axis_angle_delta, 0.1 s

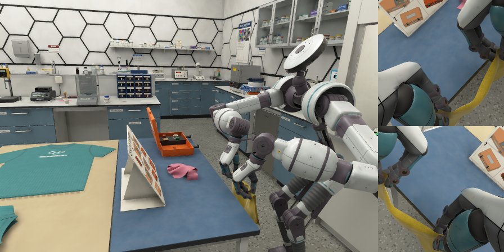R 549 232 867, -33 -10 -94, 86 37 -34, 0, tips 23 49 154, 33 69 153, 11 65 157. L 530 406 866, -35 1 -94, -93 13 34, 0, tips 22 -45 153, 34 -60 154, 8 -60 153. Base. Camera 903 1322 1445, -10 -95 -28, -99 10 3

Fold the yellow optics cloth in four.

right position: 3.9 0.4 -2.0; rotation: 0.80 -0.53 -0.28 0.3; thumb: 0.0 2.1 -0.8; index: 0.0 -0.1 -0.1; middle: -0.3 -1.3 -0.6
left position: 3.9 0.4 -1.9; rotation: 0.37 -0.93 0.01 0.3; thumb: 0.2 -1.7 -0.6; index: -0.3 0.8 -0.3; middle: -0.1 0.5 -0.3
base: 0.0 0.0 0.0
